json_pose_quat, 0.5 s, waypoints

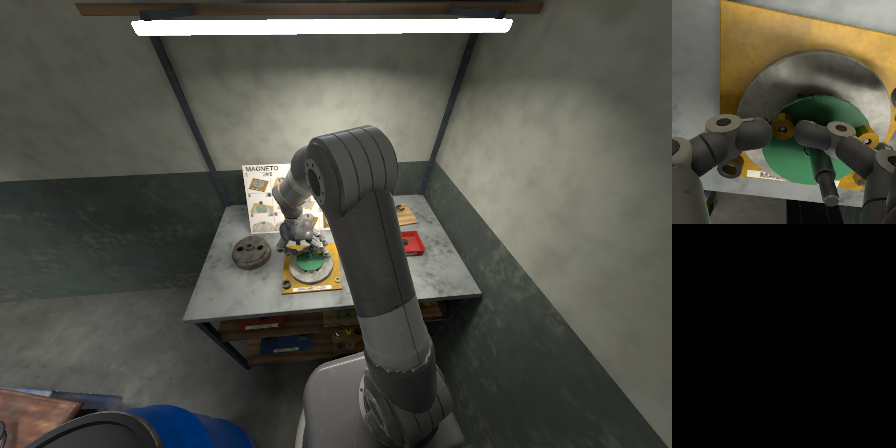R 567 135 70, 0 0 -100, -3 -100 0, 17, tips 0 -22 157, 30 99 174, 0 18 160, -30 98 175. Camera 19 136 752, 69 -18 -70, -25 -97 0
{"arm": {"position": [0.567, 0.135, 0.070], "rotation": [0.002, 1.000, -0.017, 0.001], "gripper": 0.017, "thumb": [0.000, -0.022, 0.157], "index": [0.030, 0.099, 0.174], "middle": [0.000, 0.018, 0.160], "ring": [-0.030, 0.098, 0.175]}}

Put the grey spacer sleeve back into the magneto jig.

{"arm": {"position": [0.562, 0.136, 0.140], "rotation": [0.009, 0.999, 0.039, 0.000], "gripper": 0.041, "thumb": [0.000, -0.033, 0.159], "index": [0.030, 0.123, 0.159], "middle": [0.000, 0.031, 0.160], "ring": [-0.030, 0.123, 0.159]}}
